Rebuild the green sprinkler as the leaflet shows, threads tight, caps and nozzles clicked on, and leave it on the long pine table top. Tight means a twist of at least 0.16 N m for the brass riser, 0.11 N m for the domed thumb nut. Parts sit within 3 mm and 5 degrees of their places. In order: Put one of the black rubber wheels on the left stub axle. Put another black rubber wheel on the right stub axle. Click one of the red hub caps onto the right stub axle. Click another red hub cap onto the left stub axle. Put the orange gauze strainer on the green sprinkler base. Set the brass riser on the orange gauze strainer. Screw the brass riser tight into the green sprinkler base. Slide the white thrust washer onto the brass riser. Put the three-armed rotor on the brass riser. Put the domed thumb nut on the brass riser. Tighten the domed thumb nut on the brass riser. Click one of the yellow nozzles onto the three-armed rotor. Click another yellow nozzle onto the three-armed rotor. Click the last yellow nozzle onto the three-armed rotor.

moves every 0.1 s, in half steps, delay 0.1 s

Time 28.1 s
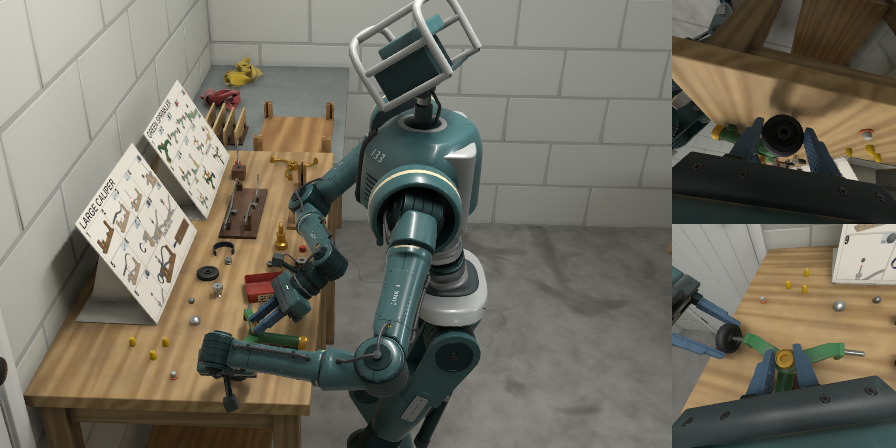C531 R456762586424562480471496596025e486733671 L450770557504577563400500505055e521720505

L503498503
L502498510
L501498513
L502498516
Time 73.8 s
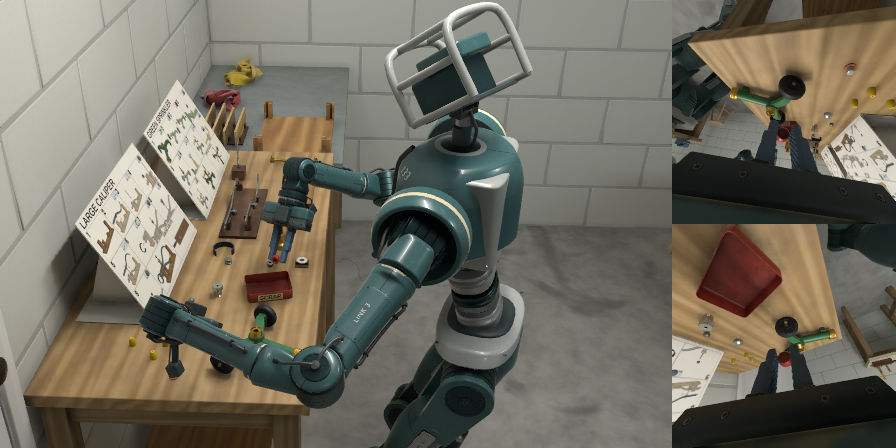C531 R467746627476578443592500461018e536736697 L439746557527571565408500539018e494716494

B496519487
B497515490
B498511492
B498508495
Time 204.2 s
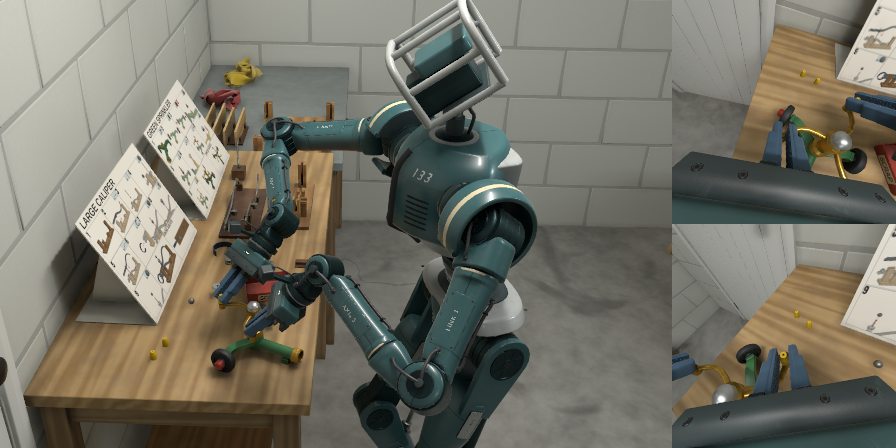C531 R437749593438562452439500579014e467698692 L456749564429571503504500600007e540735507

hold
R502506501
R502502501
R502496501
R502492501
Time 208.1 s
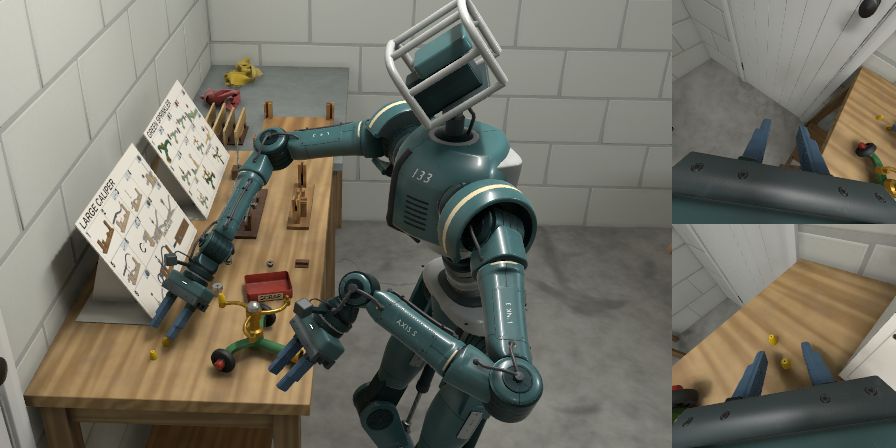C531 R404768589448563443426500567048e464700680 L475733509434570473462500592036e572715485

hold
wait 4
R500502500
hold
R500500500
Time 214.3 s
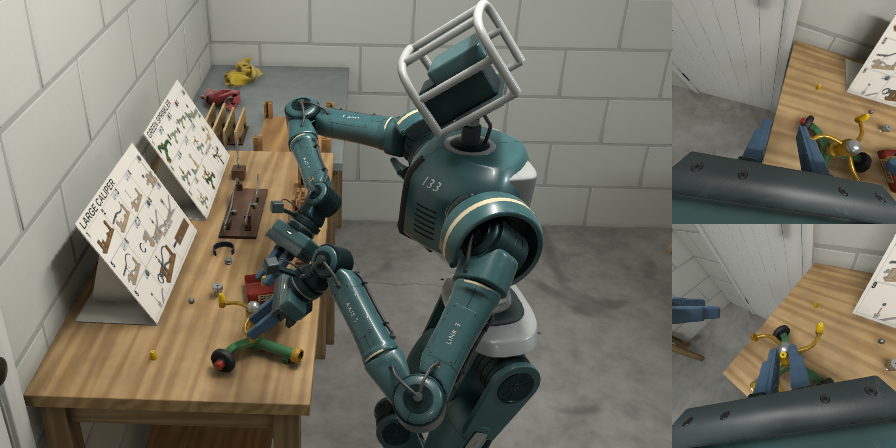C531 R462735590440563451437500578014e484683689 L460734548429571501501500600036e535728490

B493533454
B492535452
B492536450
B493537449
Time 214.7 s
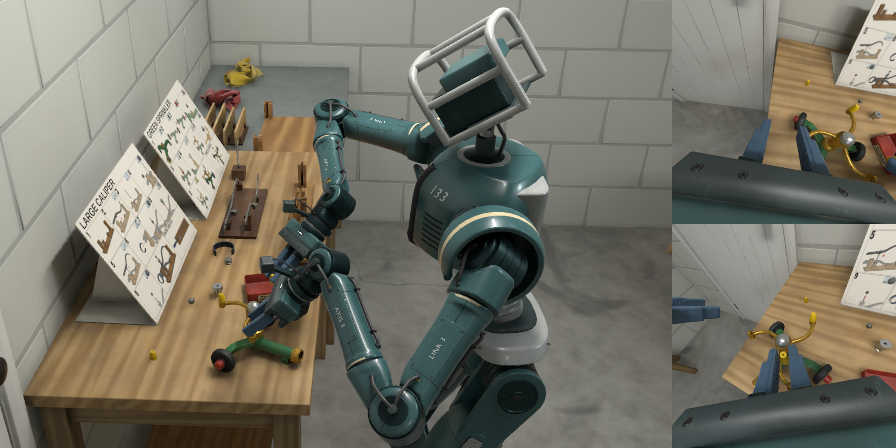C531 R466735592433563460449500586014e502683687 L459734550430571511515500599036e525728483

B493537448
B492538447
B492539447
B492538448
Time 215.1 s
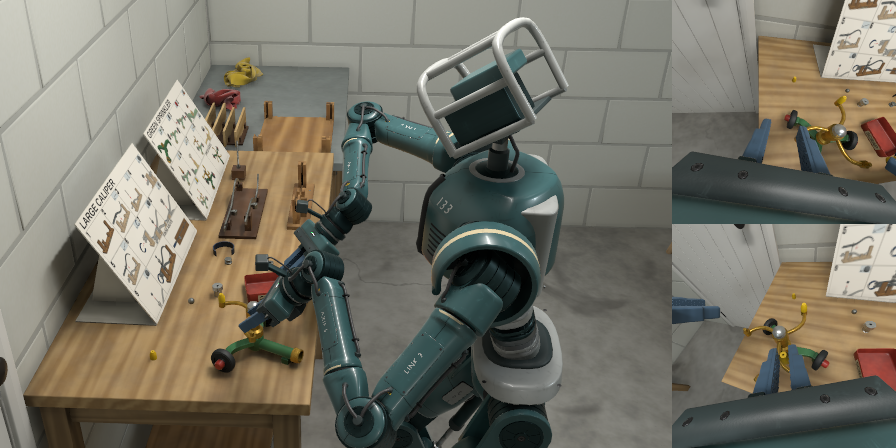C531 R472735594428563472463500593014e523683682 L457734554433571522531500595036e512728477

B492537449
B492536451
B493535452
B493533454
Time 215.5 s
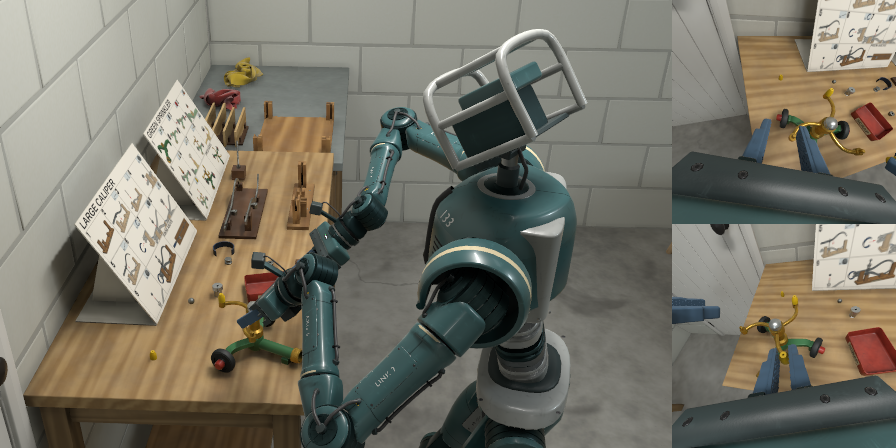C531 R478735594424563484479500598014e542683673 L457734557437571532546500589036e499728472

B493531457
B494529460
B495526464
B495523468
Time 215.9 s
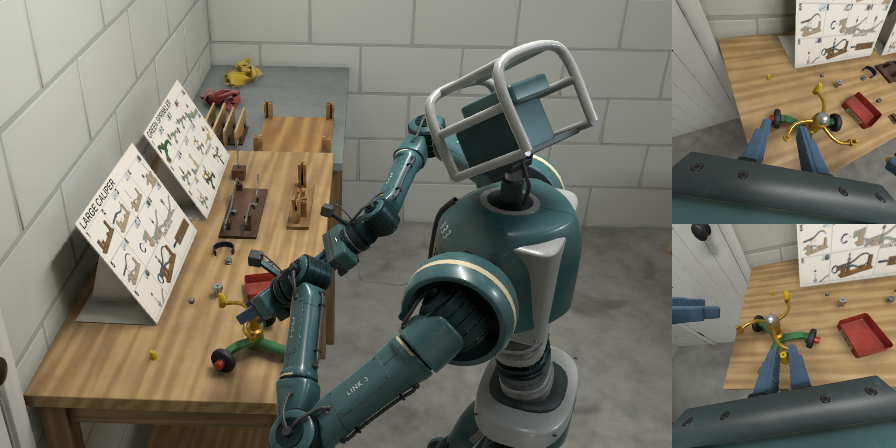C531 R482735594423563494492500600014e556683663 L457734560442571540557500582036e487728470

B495520472
B496517476
B497514481
B497510486
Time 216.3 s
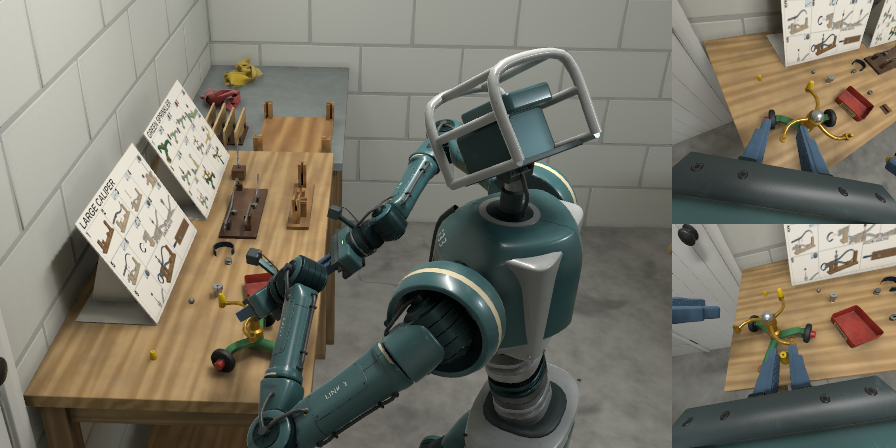C531 R486735593422563501501500600014e566683656 L457734562446571546564500576036e478728470

B498506490
B499503495
hold
hold
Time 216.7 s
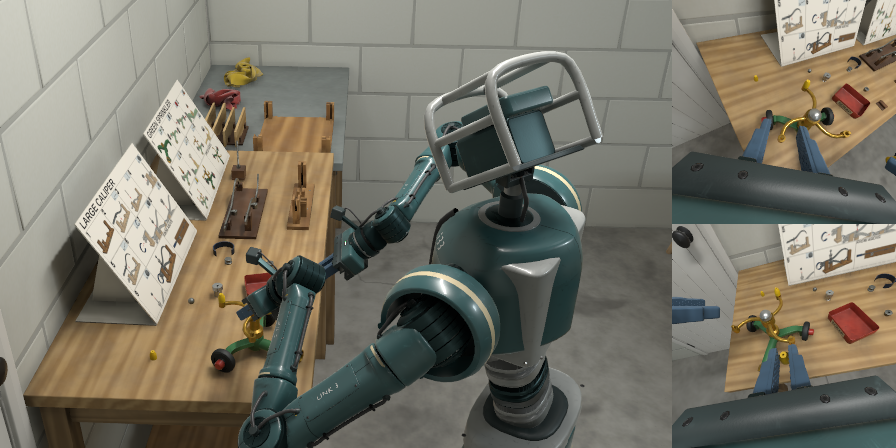C531 R487735593423563503504500600014e569683653 L457734562447571547567500574036e476728470

hold
R491500505 L498502504500500500503
R480502511 L496506509500502500507
R470508513 L495514511
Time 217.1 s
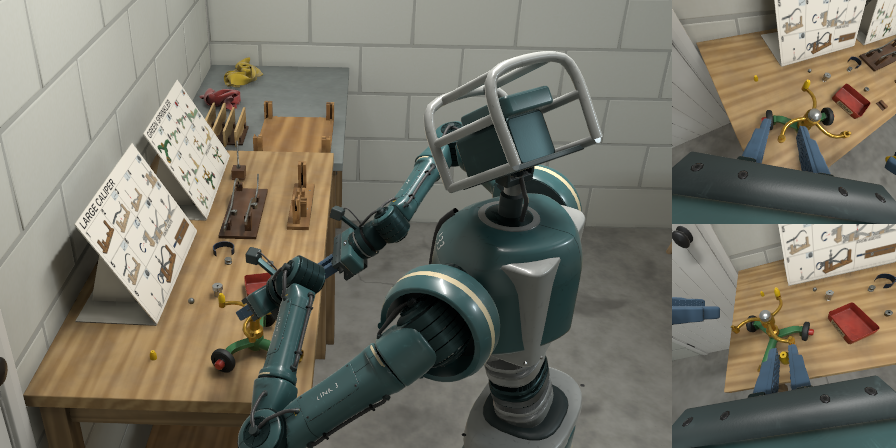C531 R486735594423563503504500600014e569683653 L457735563447571547567500574039e476729470

R470516513 L496522509
R478524510 L497524507
R486528507 L498520504
R494522504 L502512501
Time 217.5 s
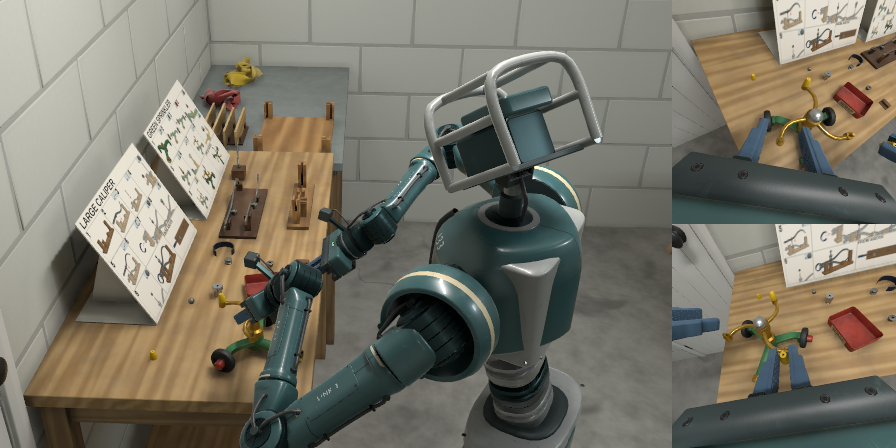C531 R480738597423563503504500600014e567685652 L456739565448571548567500574043e477730470

R500514500
R500506500 L500500500
R500502500
hold
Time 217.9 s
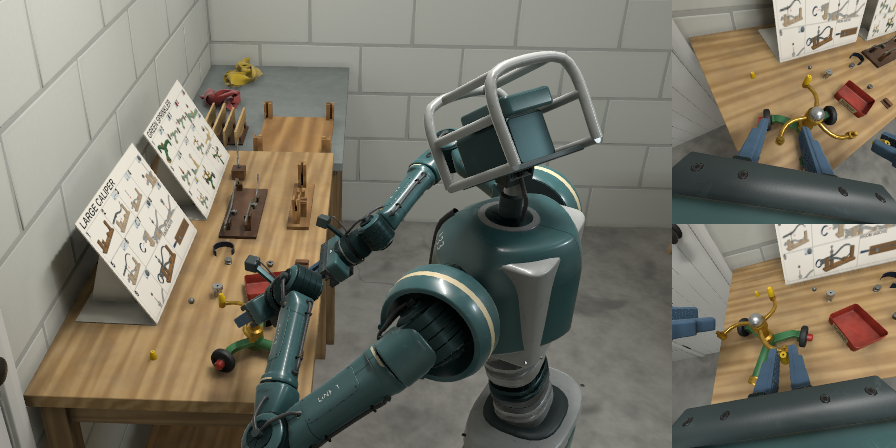C531 R479742597423563503504500600014e566687652 L456740565448571548567500574043e477730470

hold
R483502499 L500512500
R465504500 L501526503500500500489
R466504498 L501534503
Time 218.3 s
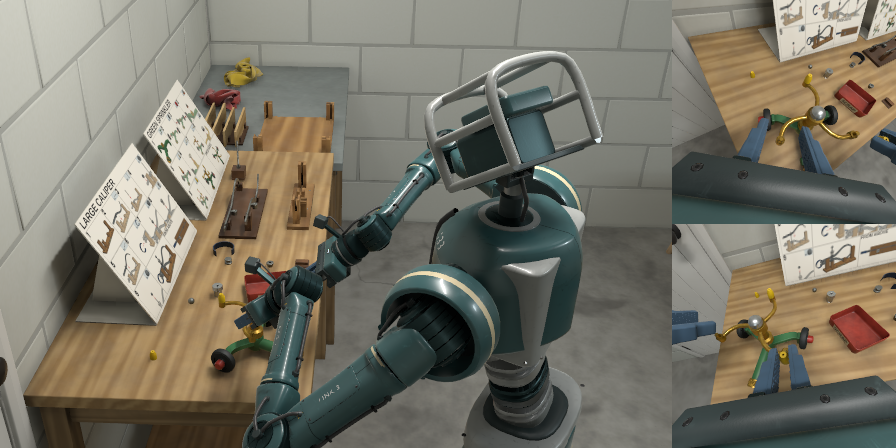C531 R477742597423563503504500600014e565687651 L456742565448571548567500574043e477731470

R478502499 L501536503
R491500500 L500528500
L501516498
L500506500
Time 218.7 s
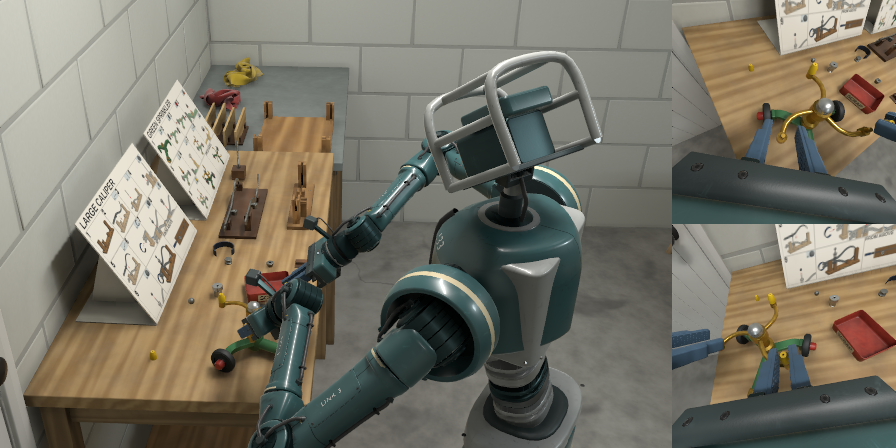C531 R473742597423563503504500600014e562688650 L456749565448571548567500574032e479733468

hold
hold
L500500500500500500468
hold
hold
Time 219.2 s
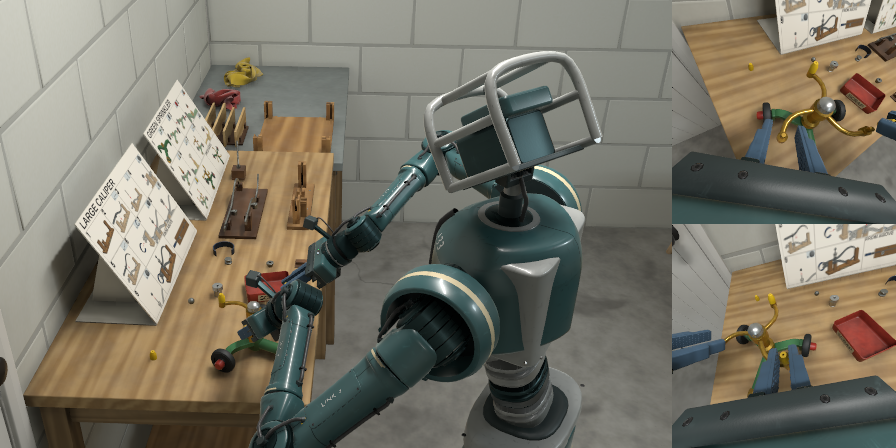C531 R473742597423563503504500600014e562688650 L456749565448571548567500574030e480733468

hold
hold
hold
hold
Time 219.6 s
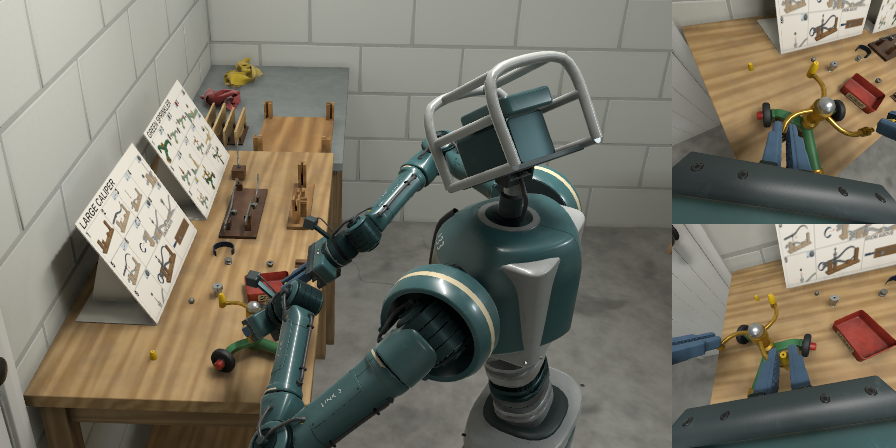C531 R473742597423563503504500600014e562687650 L456749565448571548567500574007e480733468

R500504500
R500508500
R501510498
R501512498
R500520500
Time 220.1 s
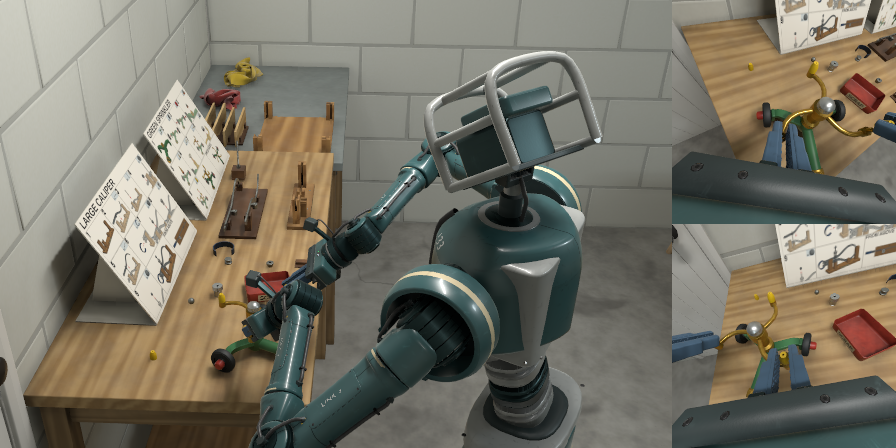C531 R473744597423563503504500600014e562688650 L456749565448571548567500574007e480733468

R500524500
R500518500
hold
hold
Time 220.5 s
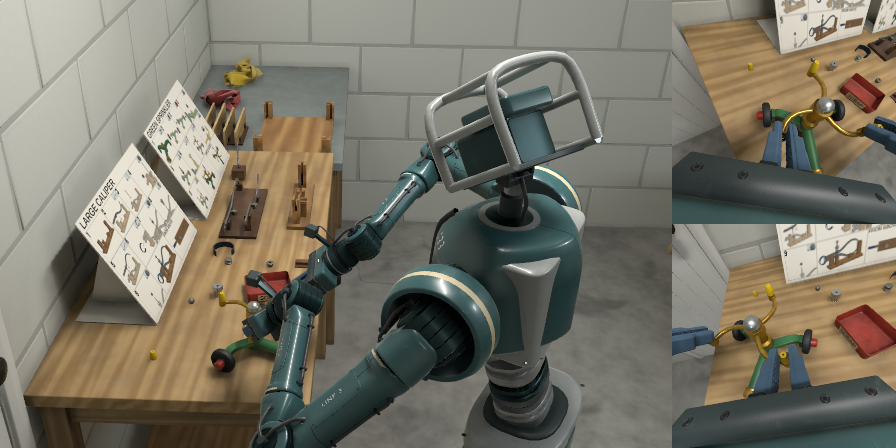C531 R473747597422563503504500600014e562691649 L456749565447571548568501574007e480733468

hold
R499508502
R497510501
R497514501
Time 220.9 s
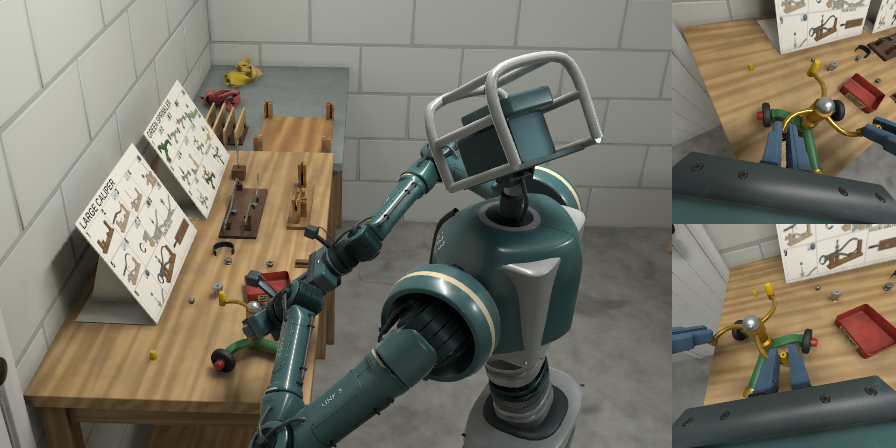C531 R473748597422563503504500600014e562691649 L456749565447570548568501574007e480733468

R499516502
R499518502
R500516500
R500514500 L498502499
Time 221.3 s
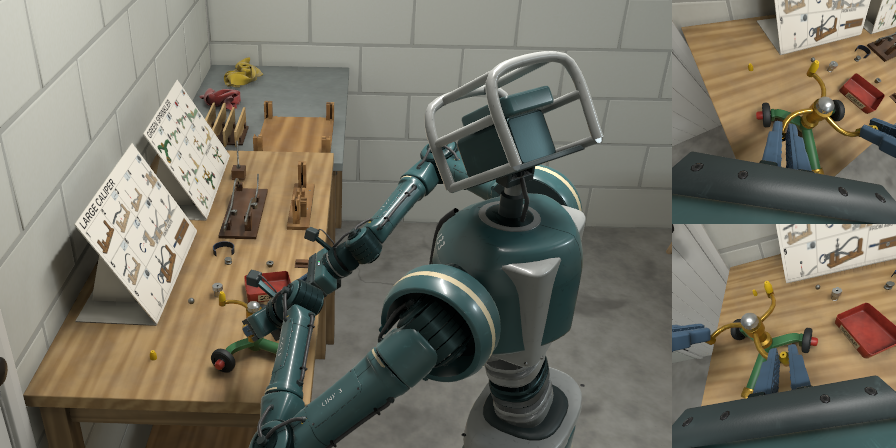C531 R473749597422562503504500600014e562693649 L456749565447570548568500574007e480733468

hold
hold
R500510500
R500504500
R498498499
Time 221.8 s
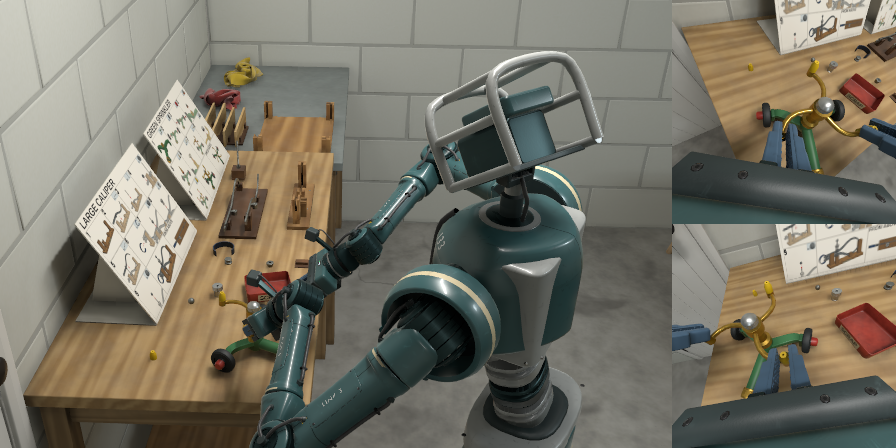C531 R473749597422562503504500600014e562693649 L456749565447570548568500574007e480733468

R497492501
R499488502
R500488500
R500490500
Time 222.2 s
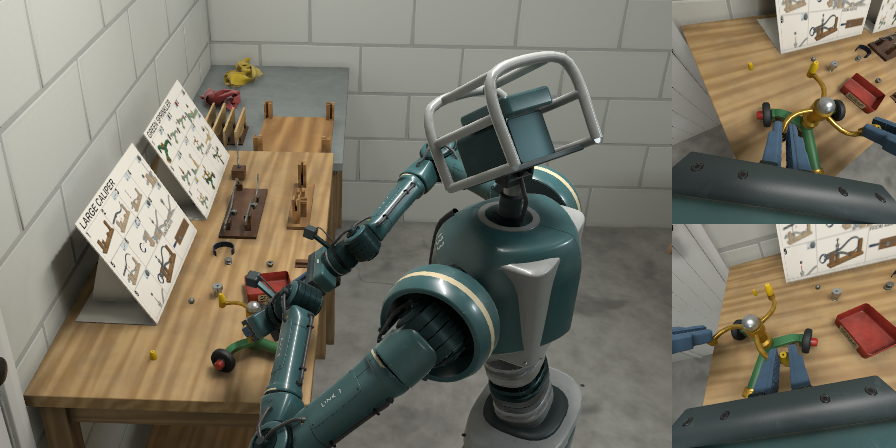C531 R473748597423563503504500600014e562691649 L456749565448571548567500574007e480733468

hold
hold
R500502500
R500508500 L500500500500500500529
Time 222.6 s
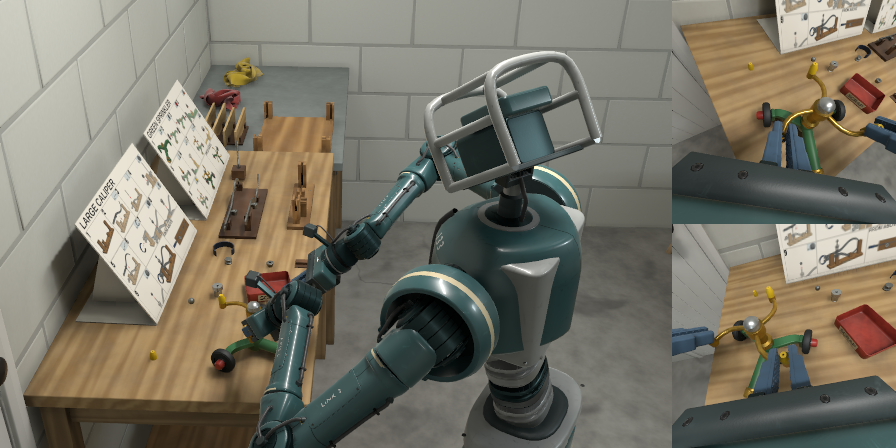C531 R473747597423564503504500600014e562691649 L456749565448571548567500574007e480733468

hold
L500500500
R500502500
hold
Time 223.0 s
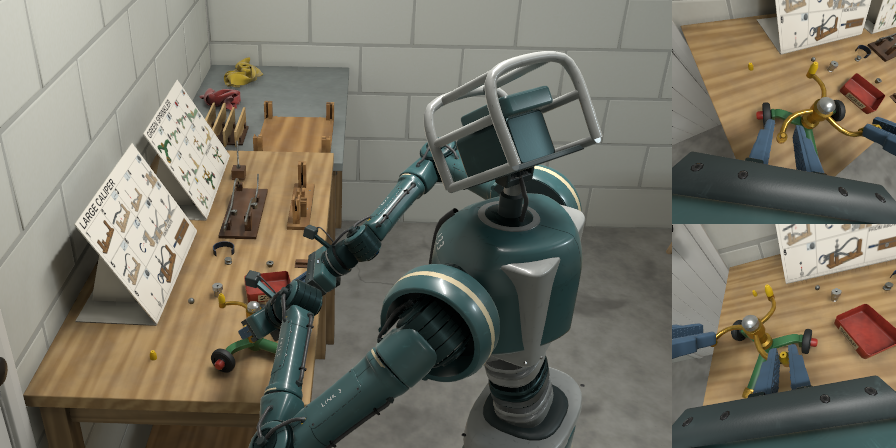C531 R473748597423563504504500600014e562691649 L456749565448571548567500574031e480733468

hold
L500498500
L500492500
L501482498
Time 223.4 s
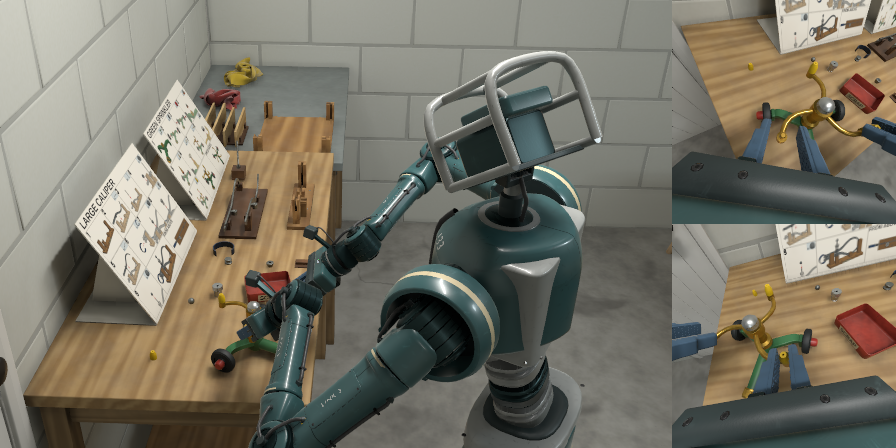C531 R473748597423563503504500600014e562691649 L456749565448571548567500574036e480733468

L502464496
L501450494
L487448494502498496500e486486511
L471454496503494493503
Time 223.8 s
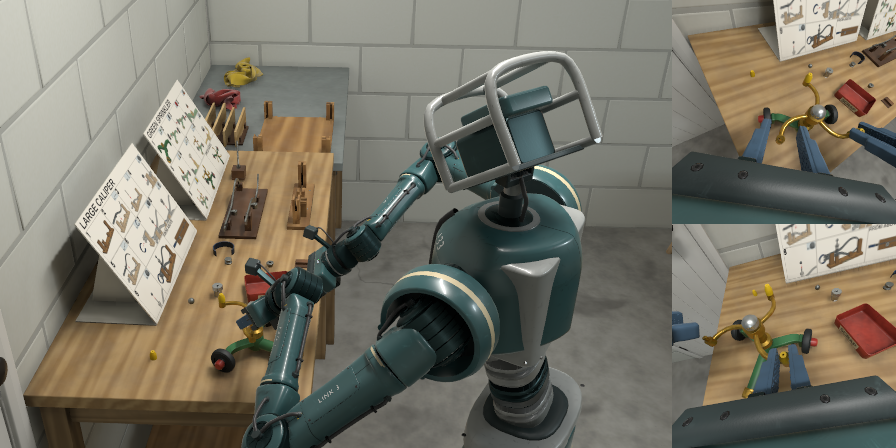C531 R473748597423563503504500600014e562691649 L456740564448571548567499574036e477730469

L449470502504492491500
L430488506507492490500
L417502509506494492500
L412514511503496493503
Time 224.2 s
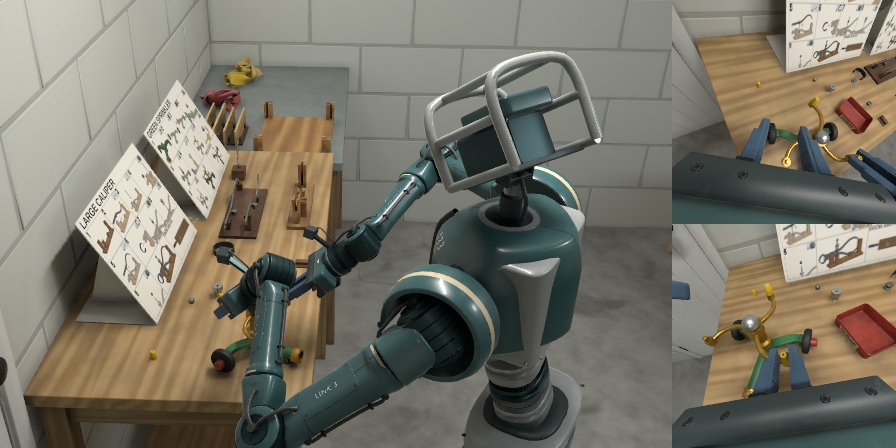C531 R473748597423563503504500600014e562692649 L443735565451573548563491577039e475727471

L411522518501496494500
L411526524500498496500
L415530530496502498500e491496544
L418536532496504500504
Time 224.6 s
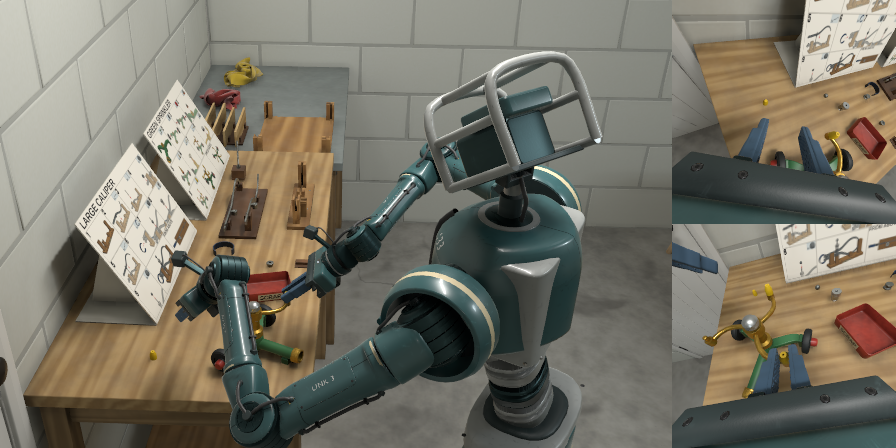C531 R473748597423563503504500600014e562692649 L423740569453575547561488579042e472725475

L425544532495504502500
L433550532492506503500
L444560528491506505500
L453568523490506507500
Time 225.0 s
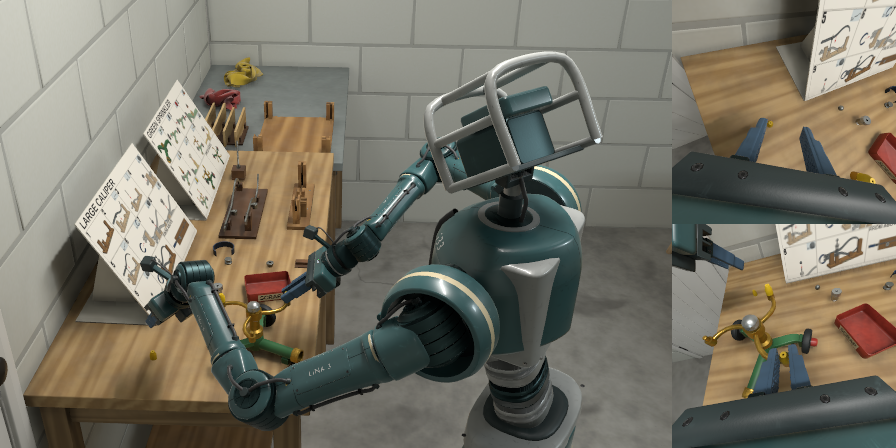C531 R473748597423563503504500600014e562692649 L407750576455577545564493577046e470723487

L464574517490508507500
L476568509493506506500
L487558505497504503500
L495544502
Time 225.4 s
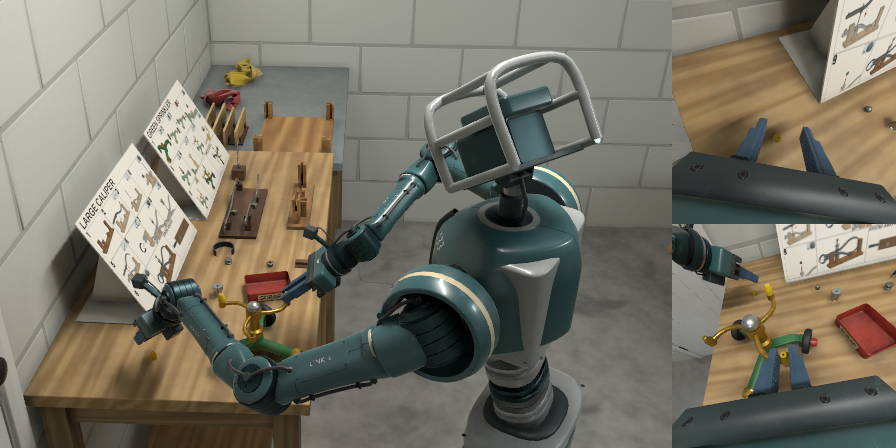C531 R473748597423563503504500600014e562692649 L400765579454578543567499574046e471723496

L499524502
L500512500499500502500
hold
hold
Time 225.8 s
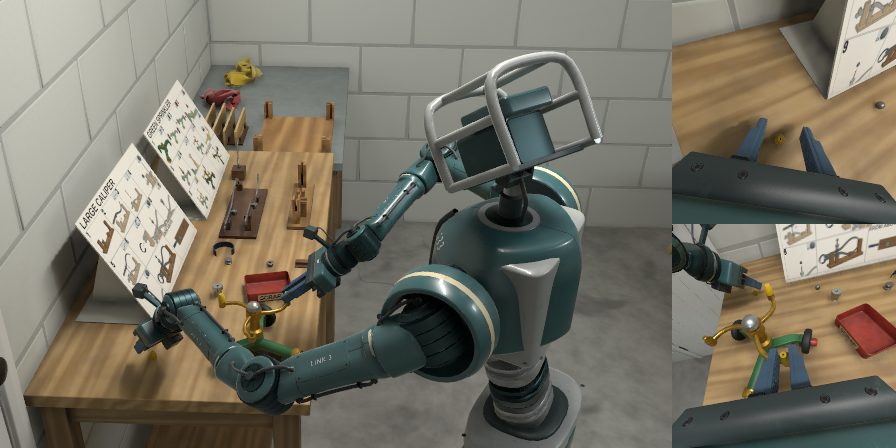C531 R473748597423563503504500600014e562692649 L400770579454578543568500574046e473724498

hold
L501510498500500500497
L502520496500500500486
L502526496
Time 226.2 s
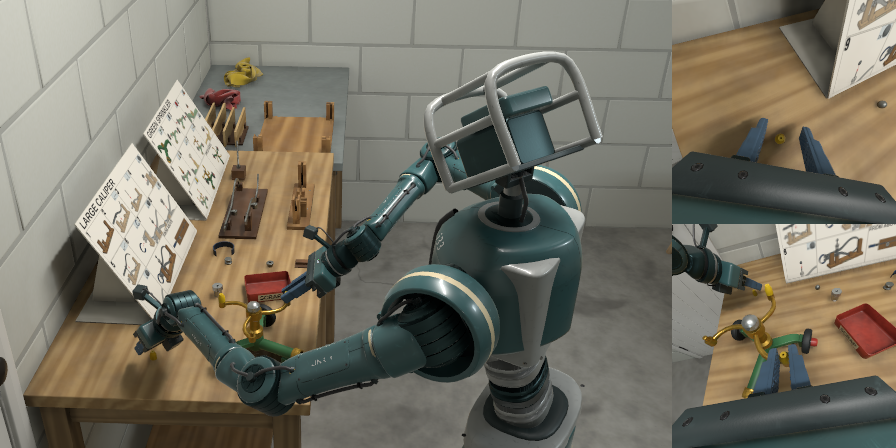C531 R473748597423563503504500600014e562692649 L400771579453578543568500574040e473725497

L502526496
L503520499
L500510500
L499504502
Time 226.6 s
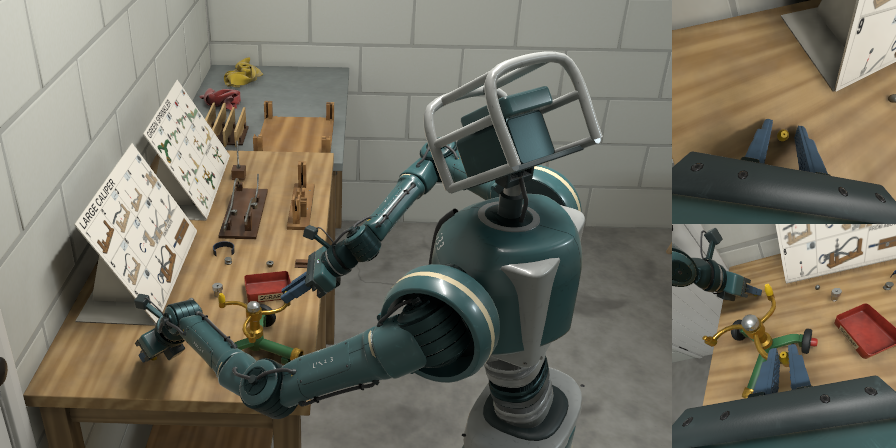C531 R473748597423563503504500600014e562692649 L400776578453578543568500574032e474726498

hold
hold
L500500500500500500475
hold
hold
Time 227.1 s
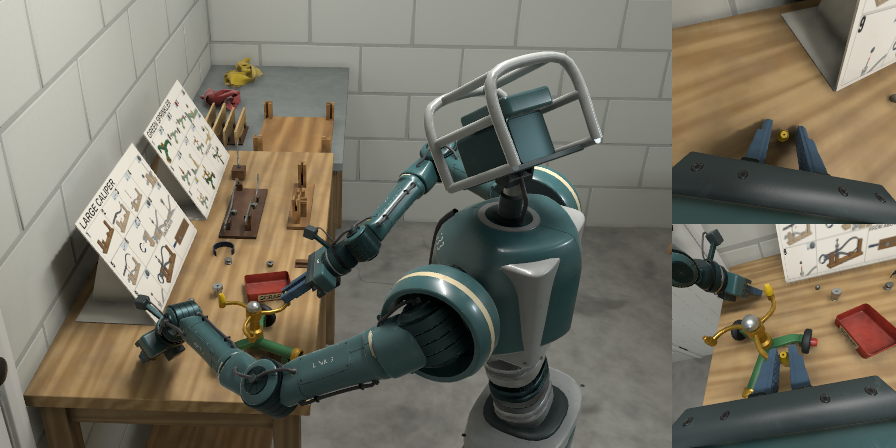C531 R473748597423563503504500600014e562692649 L400777579453578543568500574031e474726498

hold
hold
hold
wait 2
L500494500
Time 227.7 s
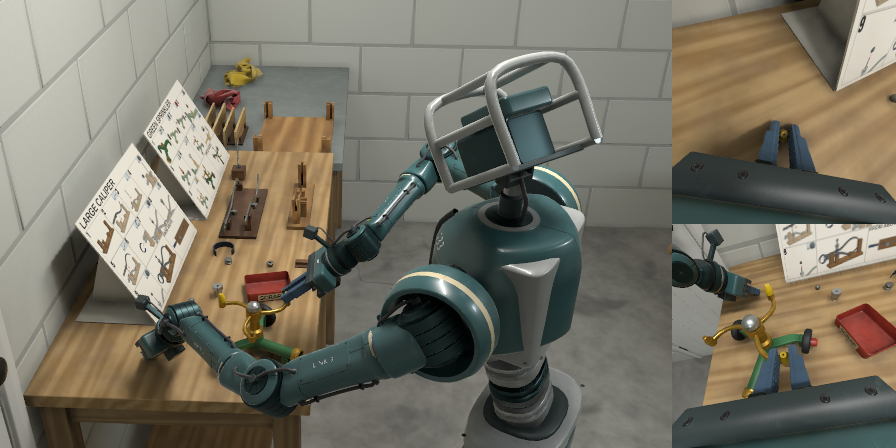C531 R473748597423563503504500600014e562692649 L400777579453578543568500574014e474726498

L500486500
L501472498
L503458493
L512442483
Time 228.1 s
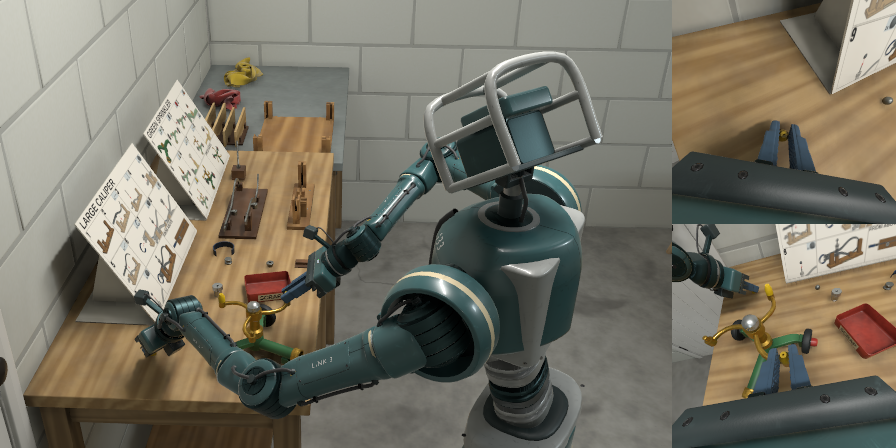C531 R473748597423563503504500600014e562692649 L400772578453578543568500574014e473726497

L522434470501500498500
L536436459500498496500
L548440456500498496500
L561446461500498496500e504502443
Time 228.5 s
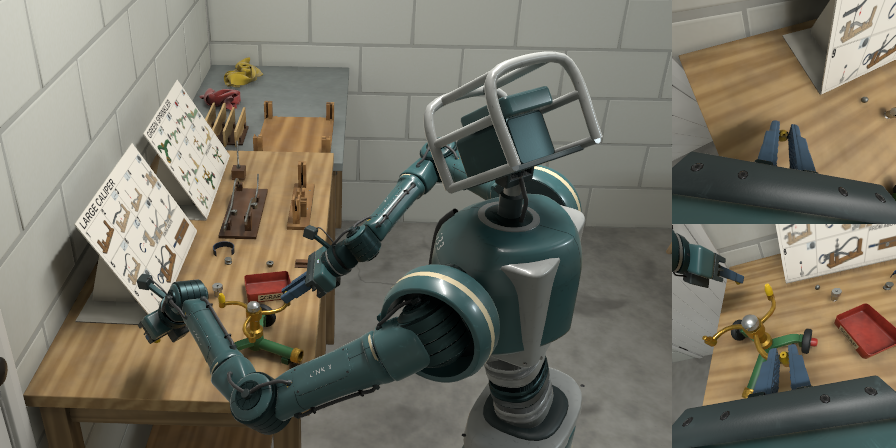C531 R472748597423563503504500600014e562692649 L406758571454578542567499574014e471724487

L569450467e506504452
L574454476500500496500
L577456484
L583460486
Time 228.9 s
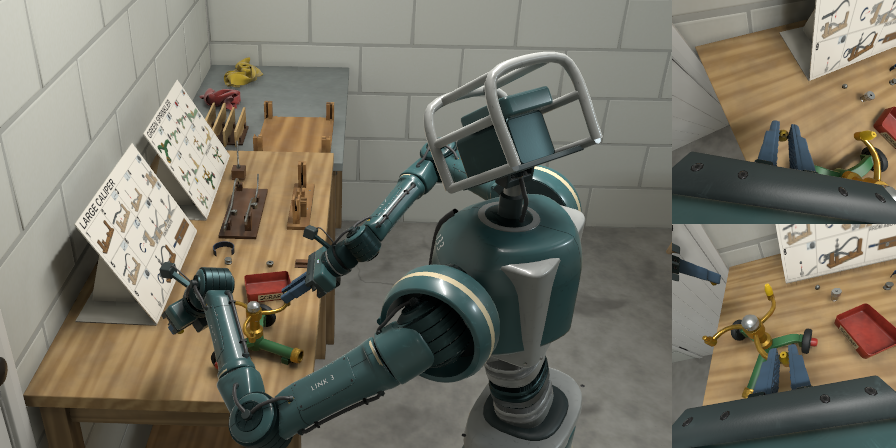C531 R473748597423563503504500600014e562692649 L422746565455579542566498575014e472724475

L583462486
L581464485
L583470486500500500500
L584482489499502502500
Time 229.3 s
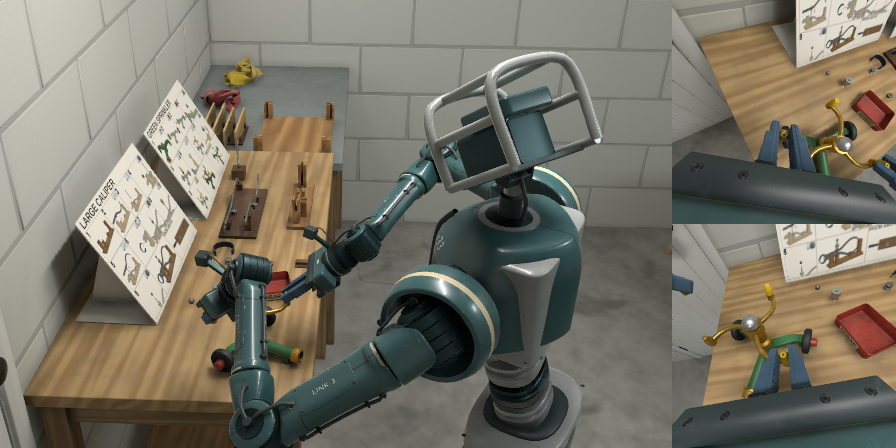C531 R472748597423563504504500600014e562692649 L440737562455579542566498575014e472724470

L584496493498502504500e511516500
L570512496
L555524500499502502500
L531528503
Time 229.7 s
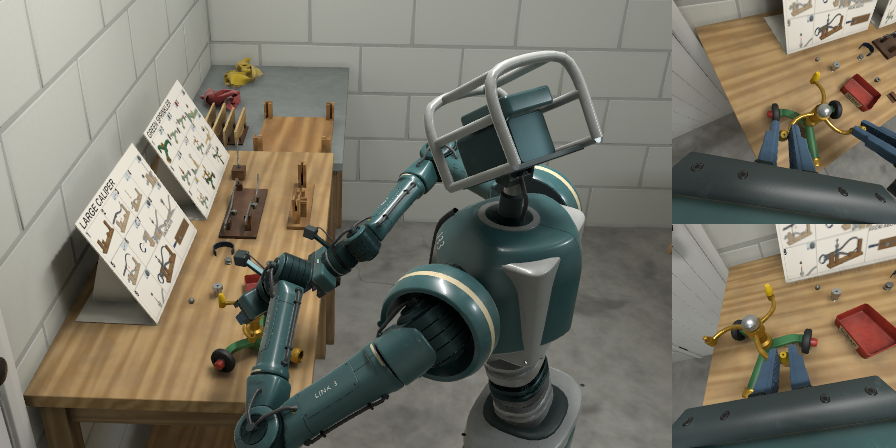C531 R472748597423563503504500600014e562691649 L456738560454578542567500574014e474726469

L514528502
L504522502
L500514500
L500506500
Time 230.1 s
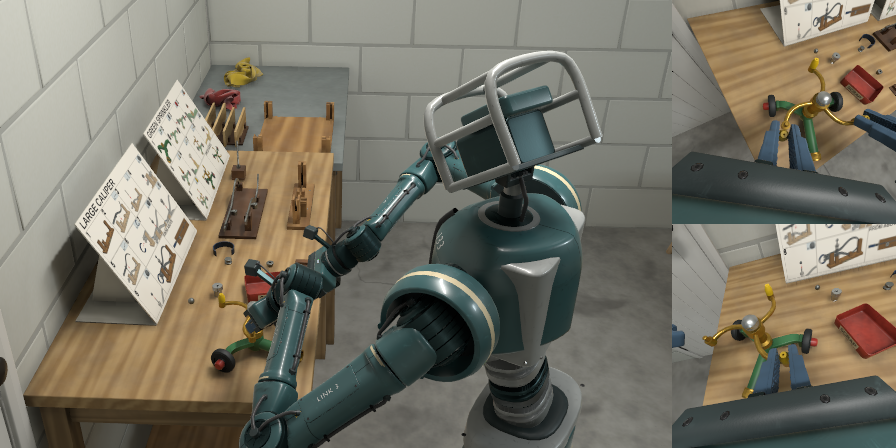C531 R473748597423563503504500600014e562691649 L459743560454578542568500574014e476729468

hold
hold
L492500514
L483502528
L484502526
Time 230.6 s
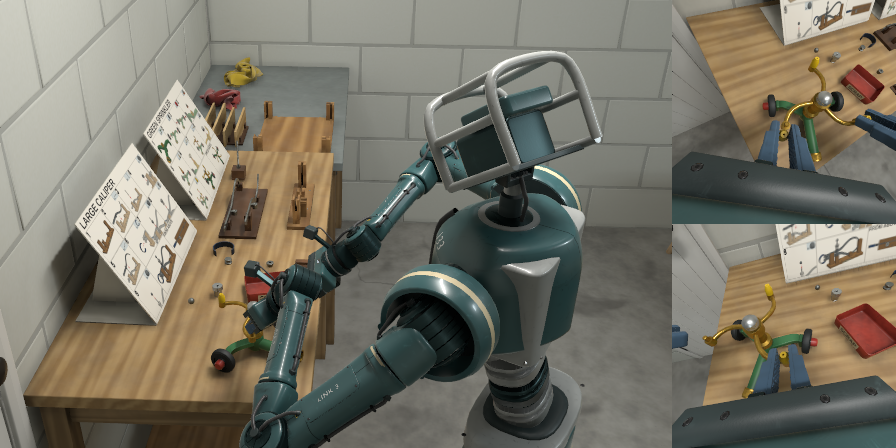C531 R473748597423563504504500600014e562691649 L459743562454578542568500573014e476729469

L489500515
L495502507
L499508502
L500512500
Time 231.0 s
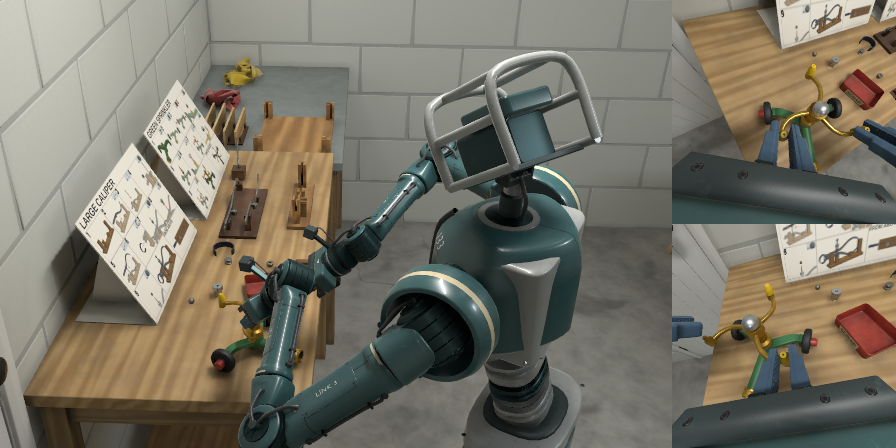C531 R473748597423563504504500600014e562691649 L456744565454578542568500573014e476729473

L500512500
L500520500
L500526500
L500518500
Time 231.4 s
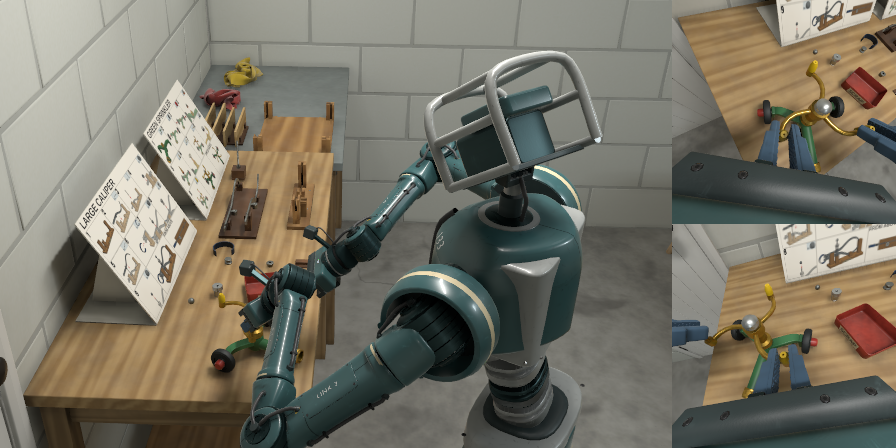C531 R473748597423563503504500600014e562691649 L456747566454578542568500573014e477730472

L500506500
hold
hold
L500506500
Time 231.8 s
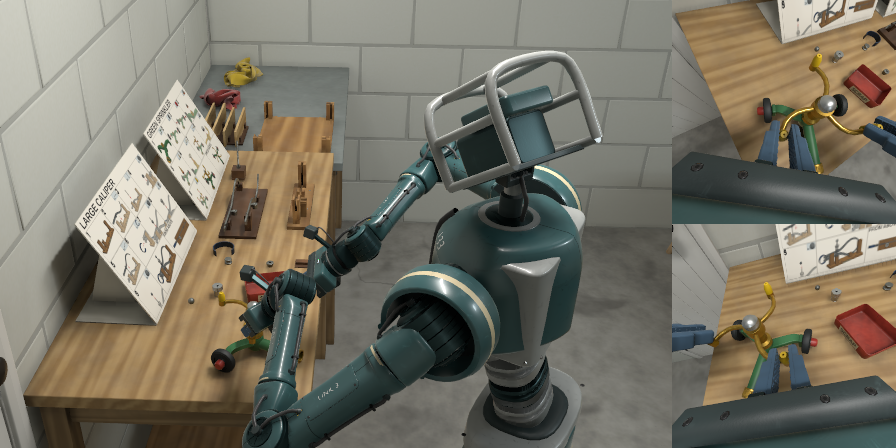C531 R473748597423563504504500600014e562691649 L456749565453578542568500574014e477731471

L500510500
L499512502
L500512500
L500516500
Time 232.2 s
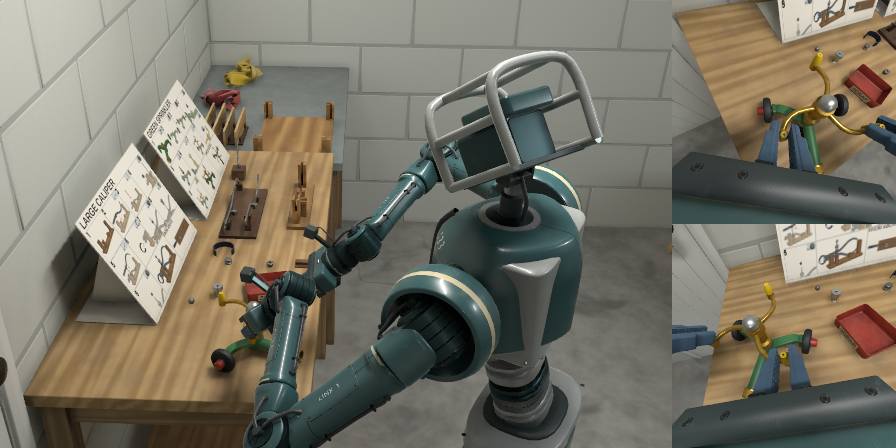C531 R473748597422563504504500600014e562691649 L456750565453577543568500574014e477731471

L500518500
hold
hold
L500506500
L500500500
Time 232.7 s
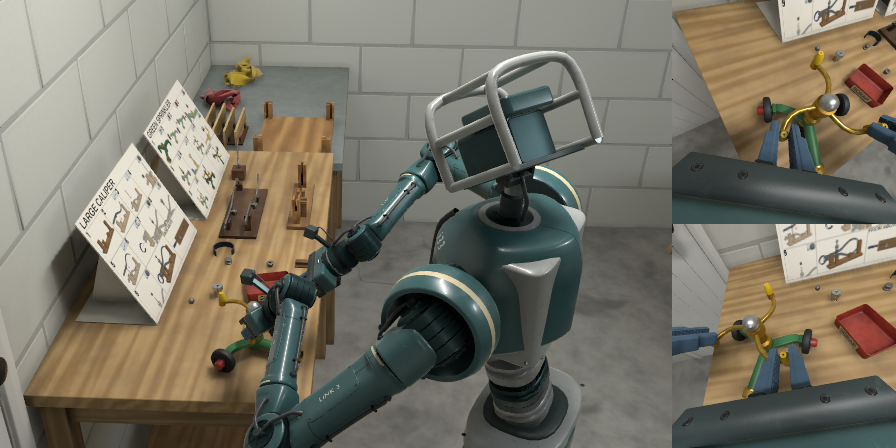C531 R473748597422563504504500600014e562691649 L456751565453577543568500574014e478731471

L500496500
L500490500500500500500
L500488500
L500488500
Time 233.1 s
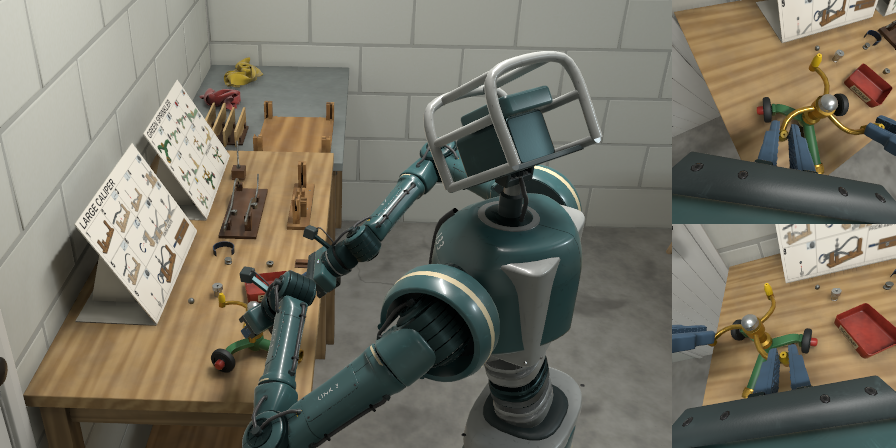C531 R473748597423563503504500600014e562692649 L456750566454578543568500573014e477731471

L500490500
hold
hold
R500498500499496502500 L503502499500496500500
